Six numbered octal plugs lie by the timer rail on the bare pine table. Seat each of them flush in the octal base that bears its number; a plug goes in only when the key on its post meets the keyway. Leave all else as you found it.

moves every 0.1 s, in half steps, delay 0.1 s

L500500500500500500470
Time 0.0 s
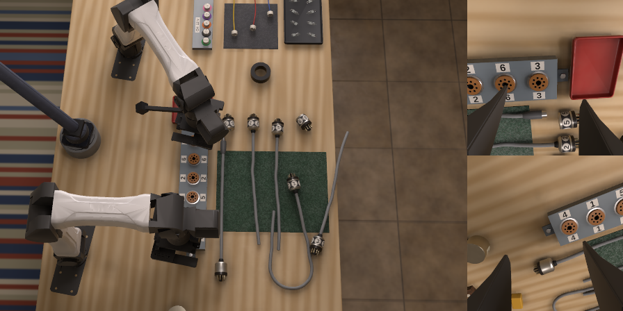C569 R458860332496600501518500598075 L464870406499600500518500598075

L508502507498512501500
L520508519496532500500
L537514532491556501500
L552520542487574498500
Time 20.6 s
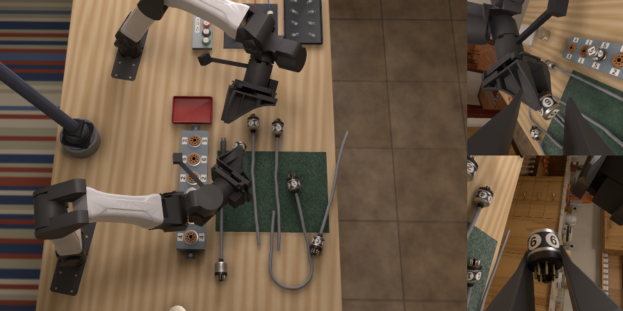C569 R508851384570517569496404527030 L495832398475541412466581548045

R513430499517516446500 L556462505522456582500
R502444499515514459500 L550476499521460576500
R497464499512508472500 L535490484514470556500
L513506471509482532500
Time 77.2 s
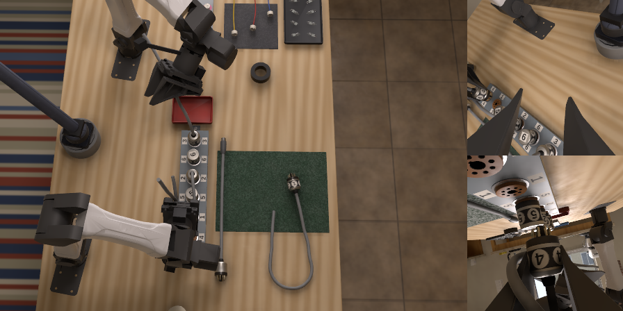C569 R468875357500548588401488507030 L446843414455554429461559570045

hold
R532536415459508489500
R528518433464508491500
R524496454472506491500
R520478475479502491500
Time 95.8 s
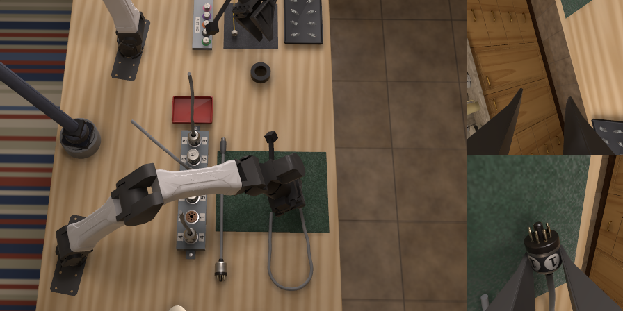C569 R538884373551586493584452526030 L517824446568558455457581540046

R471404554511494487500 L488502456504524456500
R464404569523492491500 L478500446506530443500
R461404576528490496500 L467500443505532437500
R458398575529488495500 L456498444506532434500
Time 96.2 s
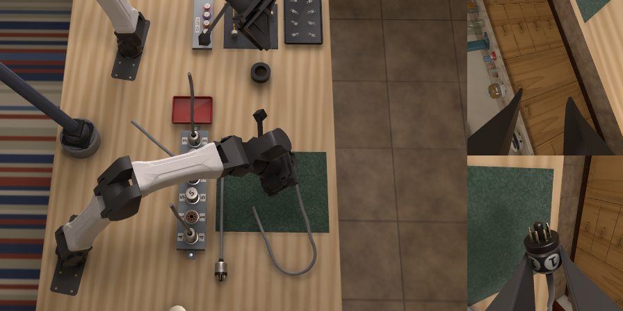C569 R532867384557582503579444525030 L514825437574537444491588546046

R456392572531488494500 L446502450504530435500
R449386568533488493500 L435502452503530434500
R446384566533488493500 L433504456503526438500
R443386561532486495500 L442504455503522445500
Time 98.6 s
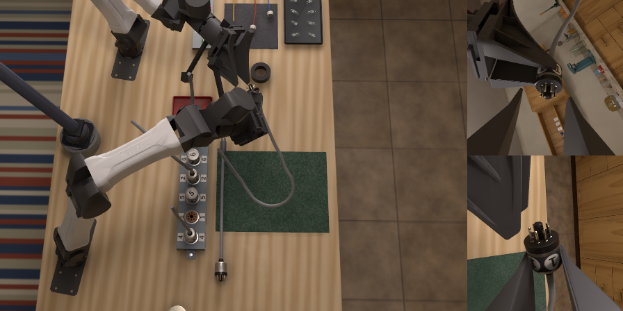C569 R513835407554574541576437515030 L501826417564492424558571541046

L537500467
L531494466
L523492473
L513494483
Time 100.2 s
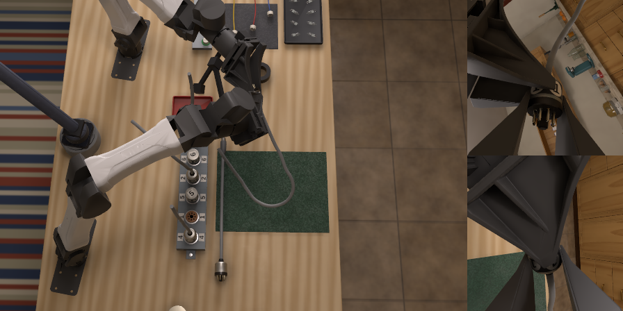C569 R513835407554574541576437515043 L508826411564492424556572540030

hold
R495484491 L500494500
R487482470500500500500 L500486500497500495500
R476476451501498502500 L497480499
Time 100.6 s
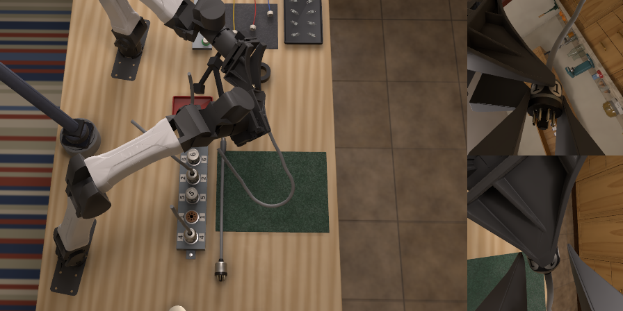C569 R513834406554573541575436515045 L508826411564493424556572540030

R469466435508494502500
R462468439518488503500 L494482494493504492500
R452478454533476504500 L488480486484510488500
R450488473539470503500 L478484482478520485500
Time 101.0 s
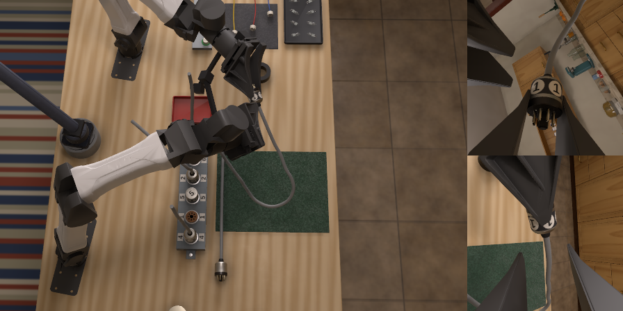C569 R507829395551571549576436514045 L507825410563490423558572538030

R452496484541470499500 L465494479475528485500
R468502500531476498500 L454500480477532483500
R489514518518486499500 L456502488480528486500
R505514525 L465500492487520489500
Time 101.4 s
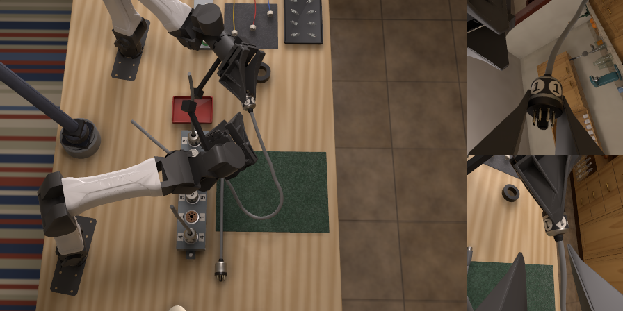C569 R499829394539557573574434512045 L501826407547474416569571517030

L480496498
hold
R501510502
hold
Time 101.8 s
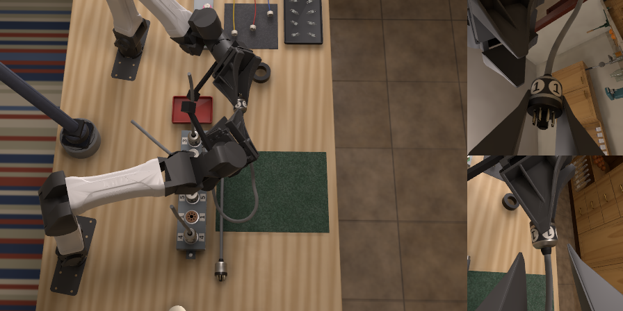C569 R500830396539555574573433512045 L498827406542470414571570510030

hold
hold
hold
hold
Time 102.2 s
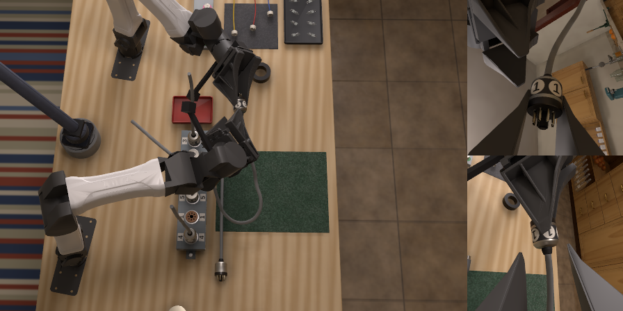C569 R500830396539555574573433512045 L498827406542470414571570510030

hold
hold
hold
hold
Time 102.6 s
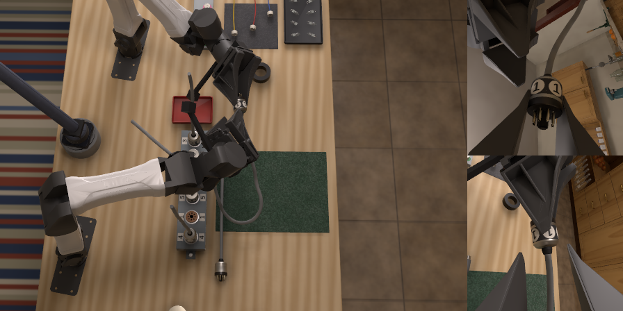C569 R500830396539555574573433512045 L498827406542470414571570510030

hold
hold
R506512510500500500500
R511516519502500499500
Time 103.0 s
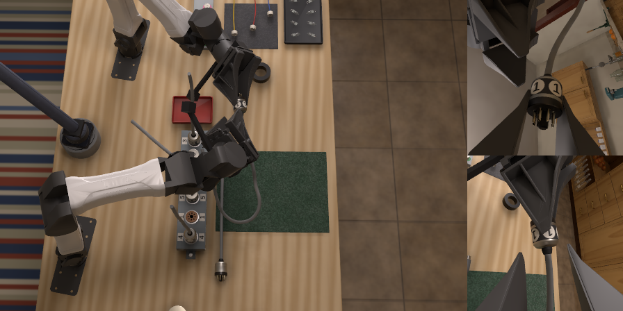C569 R500830396539555574573433512045 L498827406542470414571570510030

R517522529
R520528535 L498492501
R520528535500500500500
R516520528
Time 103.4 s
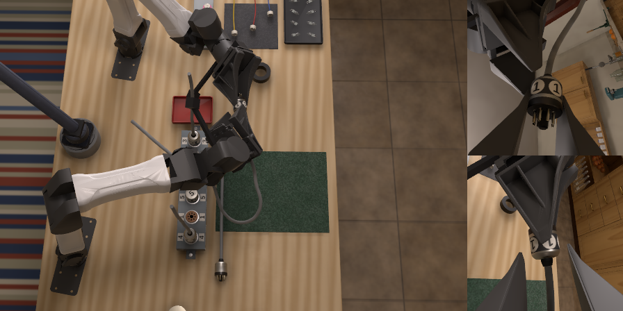C569 R503834402539554575573432511045 L498827406542470414571570510030

R512510516
R507504508
hold
R504500502499500498460
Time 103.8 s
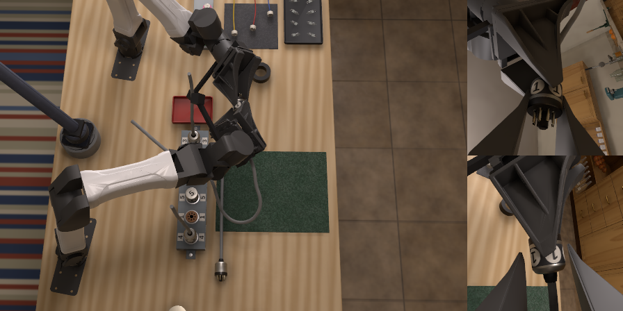C569 R504836404539554575573432511045 L498827406542470414571570510030

R504500502499502498460
R504500502500500500462
R502502503500500500500
hold
hold
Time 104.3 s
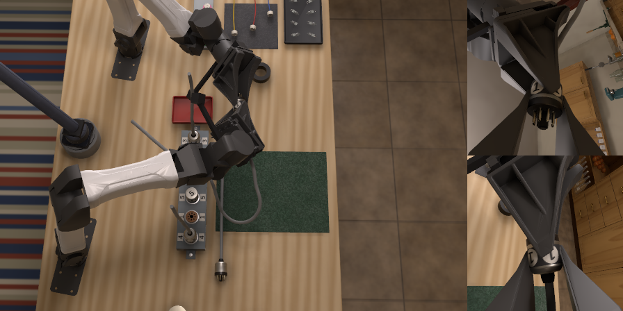C569 R505836404539554575572432511030 L498827406542470414571570510030

L498490501498502497515
hold
hold
L498492501496500498500
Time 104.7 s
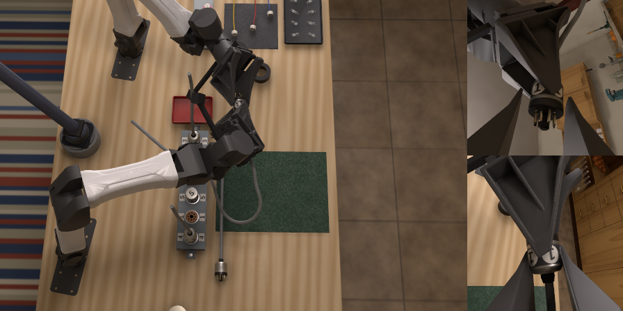C569 R505836404539554575572432511030 L498827406541470414571569510045

L498494504
R501496502501500497500 L492504530500498500500
R499490503 L482518557502498503500
L487514589500488504500
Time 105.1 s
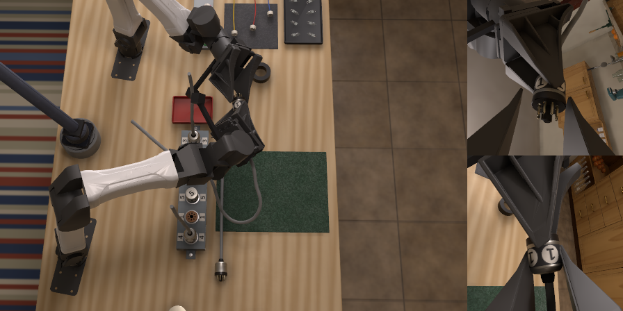C569 R504836404539554575572432511030 L496828412542470414571570510045

R499490498500500496500 L498500605498478504500
R496488486490498483500 L517482617492464502500
R487484473476494470500 L535472616487454505500
R477480453460492459500 L534476603487456505500
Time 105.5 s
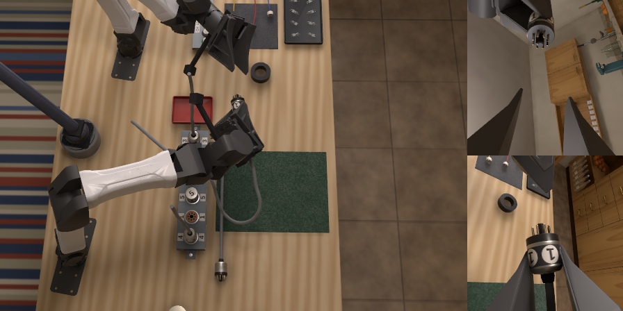C569 R504836402542556571566427518030 L500825433561468427565572522045

R475478436450488453500 L523484579489466504500
R472478424443486450500 L511494547493480504500
R468478417440484452500
R462476411437484455500
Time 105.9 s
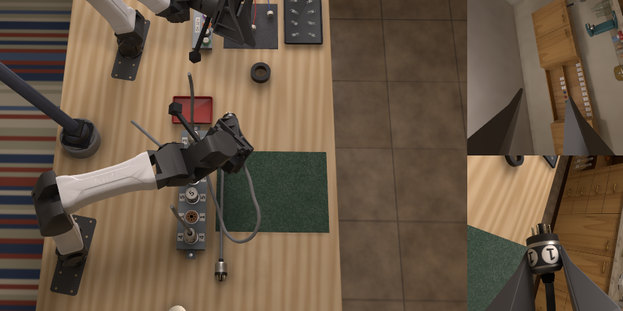C569 R498835388555565552540425552030 L503823444572466439560575529045

R460480410437484463500
R452490417435490471500
R442500427431498477500
R435506431432506482500
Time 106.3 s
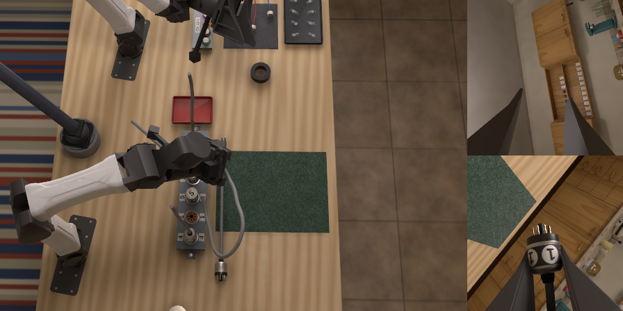C569 R488834372565572526523450583030 L503823444571466439560575529045

R431508436433510483500
R437500435437512483500
R444496435442512483500
R465510444454512485500
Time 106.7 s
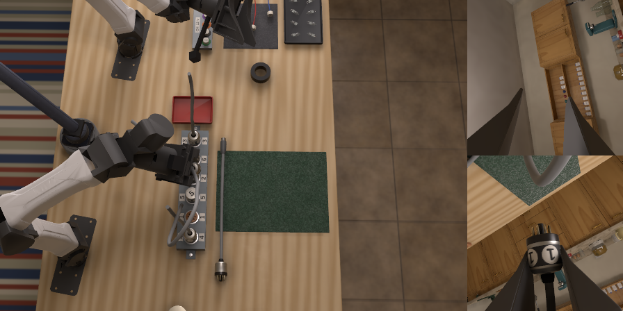C569 R476835360573568491525486596030 L503823444571466439560575529045

R481538455469510490500
R500576463482510497500
R509604472494512497500
R497618488502510496500
